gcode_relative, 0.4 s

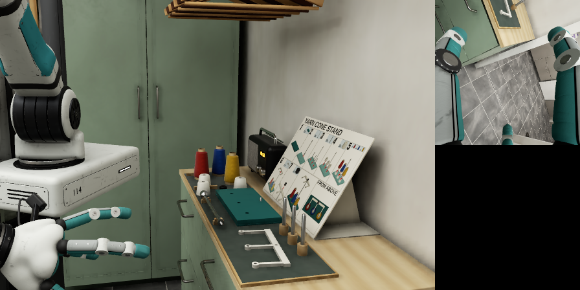R 353 -235 146, 60 66 -45, 77 -63 10, 158, tips 0 -90 147, 85 -28 147, 53 73 147, -53 73 147, -85 -28 147. Base. Camera 691 -740 463, -31 93 -20, 95 32 1

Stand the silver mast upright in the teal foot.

G91 G1 X0.3 Y0.5 Z-23.2
